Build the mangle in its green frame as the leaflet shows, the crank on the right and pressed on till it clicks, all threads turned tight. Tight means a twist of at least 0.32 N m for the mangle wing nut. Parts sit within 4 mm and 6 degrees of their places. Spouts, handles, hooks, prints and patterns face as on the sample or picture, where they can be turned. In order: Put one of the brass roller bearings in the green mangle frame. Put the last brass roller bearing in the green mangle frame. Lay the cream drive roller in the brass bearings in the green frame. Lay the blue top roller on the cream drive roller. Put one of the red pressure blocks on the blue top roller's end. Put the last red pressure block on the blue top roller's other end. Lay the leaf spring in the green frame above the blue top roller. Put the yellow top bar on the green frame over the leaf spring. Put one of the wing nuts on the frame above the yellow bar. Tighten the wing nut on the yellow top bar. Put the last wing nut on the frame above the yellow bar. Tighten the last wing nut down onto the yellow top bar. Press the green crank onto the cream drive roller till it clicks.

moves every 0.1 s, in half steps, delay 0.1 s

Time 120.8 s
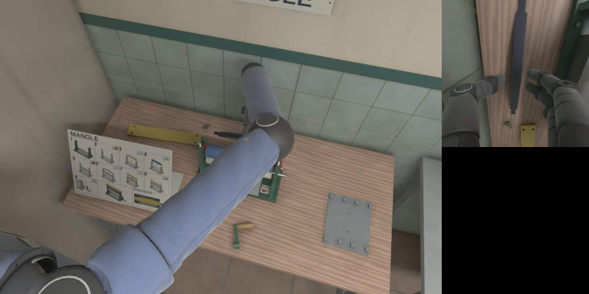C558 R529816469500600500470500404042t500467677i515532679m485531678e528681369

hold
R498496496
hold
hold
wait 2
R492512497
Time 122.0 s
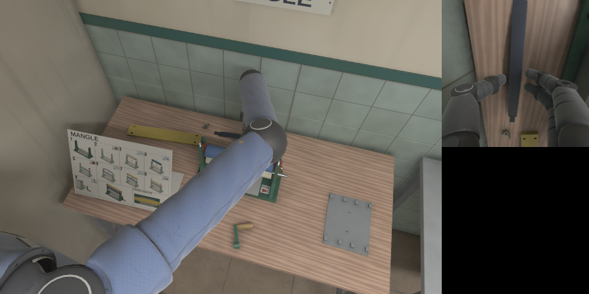C558 R527825468500600499470499405036t500470676i515528678m485529678e525687370

R498512496t500505500i500494500m500495500
R499500498t500505500i500494500m500495500
Rt500504500i500494500m500495500
Rt500504500i500499499m500495500
Rt500499500m500495500
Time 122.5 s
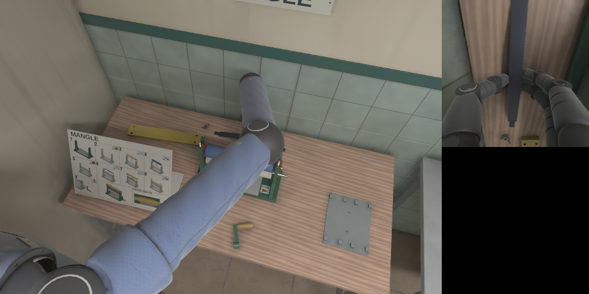C558 R527828468500600500470500405024t500475677i515522679m485523678e523689370

Rt500504498i500495498m500498499
R497492497t500509497i500491498m500495498
R497474497t500513495i500489497m500492496
R497450499m500492497
R497426499t500512496
R497412497
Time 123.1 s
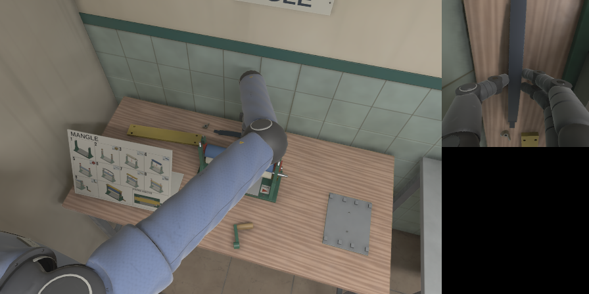C558 R527824468500600500470500405021t500477676i515520678m485521678e526686369

R497396499e518442497
R497384497e519432494
R494382490
R492388475
R487400458
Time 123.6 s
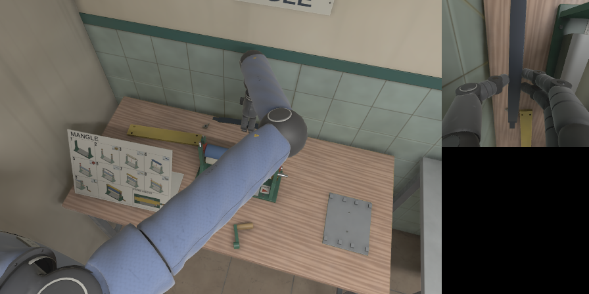C558 R527800468500600500470500405021t500477676i515520678m485521678e535669365

R481410443
R474424422e547436450
R470432406498498501500e549434441
R467436399e552452431
R468440396e547466431
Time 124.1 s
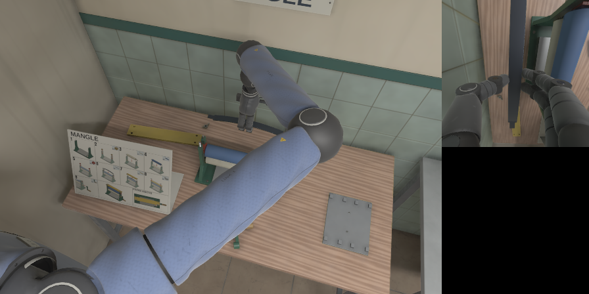C558 R523776451501600501471501404021t500477676i515520678m485521678e549652350

R470442400497498503500e536450440
R471446408e529444445
R472462423e524472453
R481474443e517492467
R487496464
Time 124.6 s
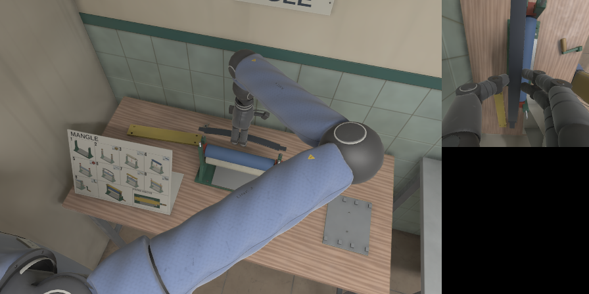C558 R516763427500600501472501404021t500477676i515520678m485521678e559641332

R491510484
R495510493
hold
hold
hold
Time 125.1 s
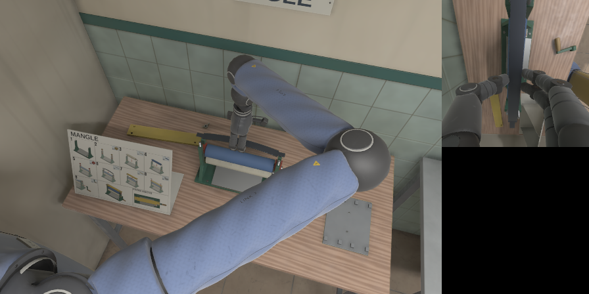C558 R515764423500600500472500404021t500477676i515520678m485521678e561641330

hold
hold
hold
hold
R496506500495500498500e488496522
R493518499491502495500e481492534
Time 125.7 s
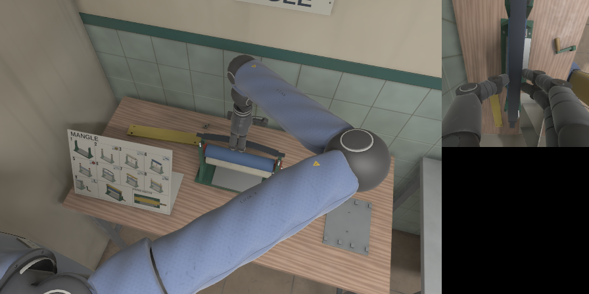C558 R515764422500600500472499404021t500477676i515520678m485521678e561641330

R494528500e480492534
R497534499e489504520
R498528496
R498520496
R498514496
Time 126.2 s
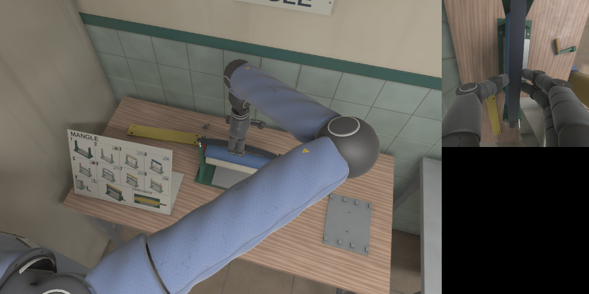C558 R514772422502600495471496404021t500477676i515520678m485521678e557641336

R497514497
R496516500
R496520500
R497524499
R497520499
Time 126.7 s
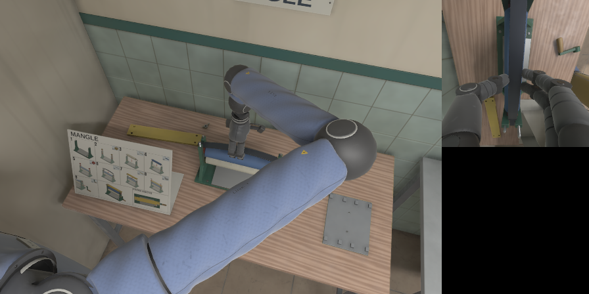C558 R514777422502600496471496404021t500477676i515520678m485521678e557644337

R497510497
R497500497
hold
hold
Rt500506499i500495499m500496499
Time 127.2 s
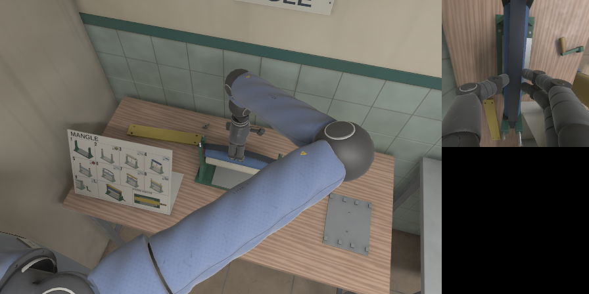C558 R514780422502600496471497404021t500477676i515520678m485521678e557646337

Rt500501500i500499500m500499500
Rt500499500i500502500m500502500
R497498499t500497500i500503500m500503500
Rt500496499i500504499m500504499
Rt500494500i500507500m500506500
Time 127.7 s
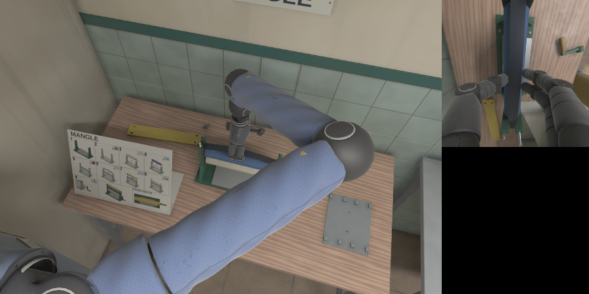C558 R514780422502600496471497404026t500474677i515523678m485523678e557646337

Rt500496500
Rm500504500
Ri500502500
hold
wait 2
R497474497
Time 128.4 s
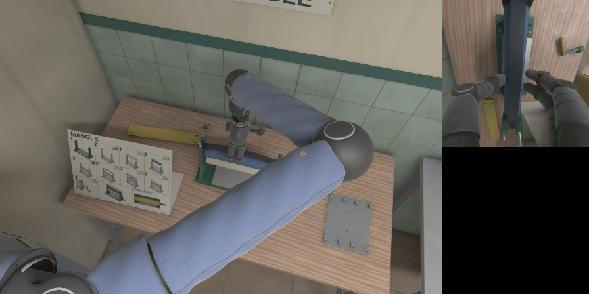C558 R514780422502600496471496404037t500470677i515529678m485529678e557646338

R497446499t500496500i500504500m500504500
R496416500t500487500i500513500m500513500e501456491
R487406505t500482500i500518500m500518500e498450494
R460426523500498500500e481464523
R431460543
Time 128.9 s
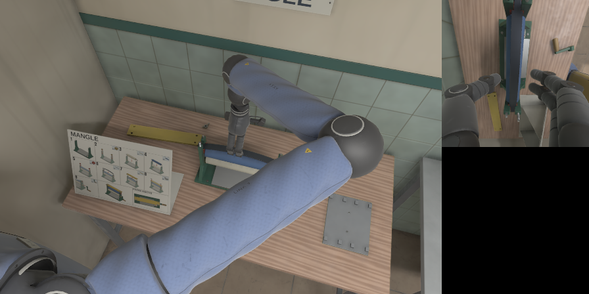C558 R513764423502600497471497404064t500456677i515542679m485542678e557637335

R410484559
R402496566500498500500
R397498566e440508581
R398498562502496499500e434506581
R400496561e431504578
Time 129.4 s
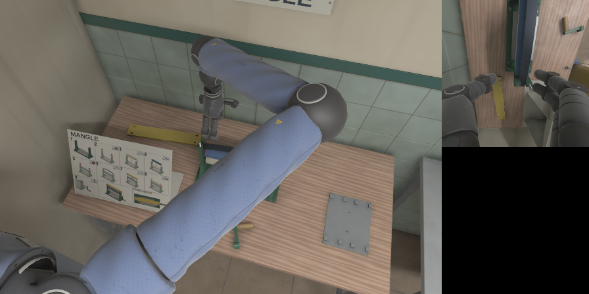C558 R489761439502600496473497404073t500451677i515547678m485547678e544636353

R400496563503498501500
R399496565503498501500
R399500563
R402504562503498501500
R407506558503496501500e421512561
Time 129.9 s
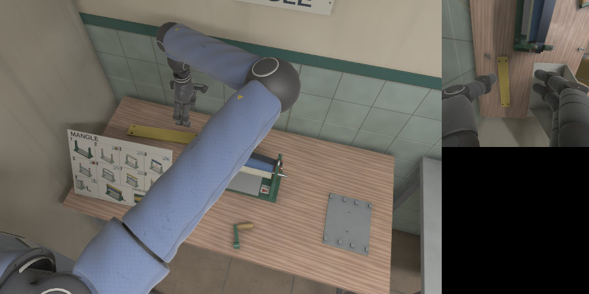C558 R466761454502600497475498403073t500451677i515547678m485547678e525638373

R415514552
R421522550
R430532544503498501500
R436542539
R446552533502498499500
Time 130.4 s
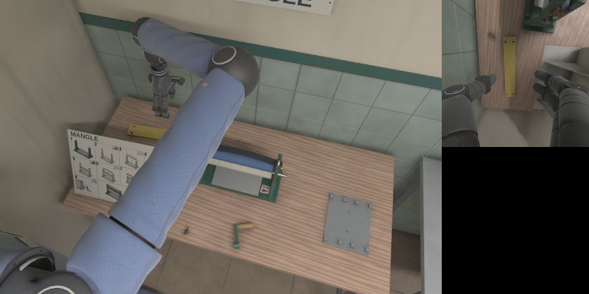C558 R443768469501600498477498403073t500451677i515547678m485547678e505643387

R453560528502498499500
R460570523503496501500
R466578518
R475588513504498500500
R482596508e464562513
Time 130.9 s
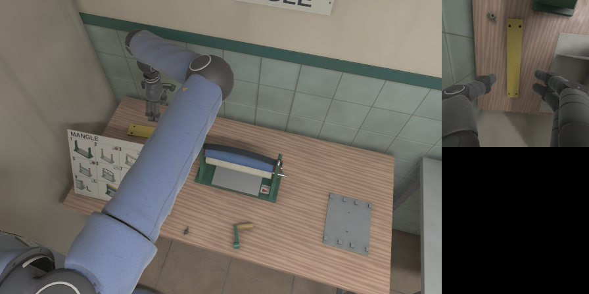C558 R433784476500600498479498402074t500451677i515547678m485547678e491655395

R490604502502498499500e464568508
R496602500
R498594496503498501500
R500576496
R500556496
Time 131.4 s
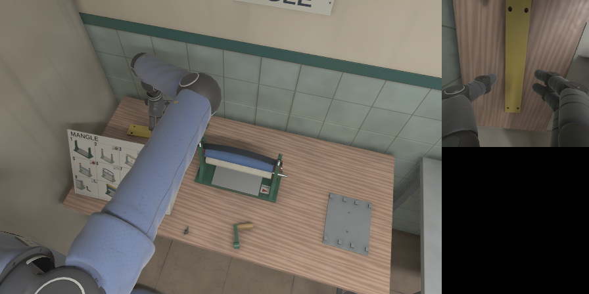C558 R430812478500600499481499402074t500451677i515547678m485547678e484672396

R499536498502498499500
R497518499
R497504499502500499500
hold
hold
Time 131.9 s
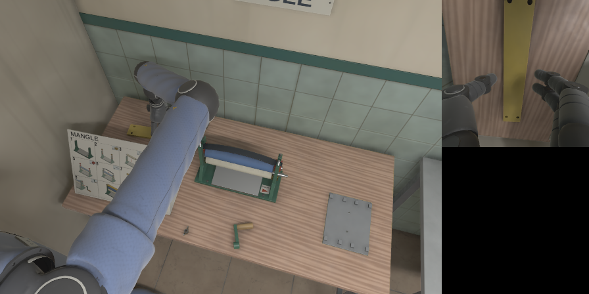C558 R430819477500600500482500402074t500451677i515547678m485547678e482679396

hold
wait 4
R494514500498500501500
R488530503t500504500i500496500m500496500
R488542503497500499500t500507499i500495499m500495500
R492542501497500499500t500503500i500497500m500497500
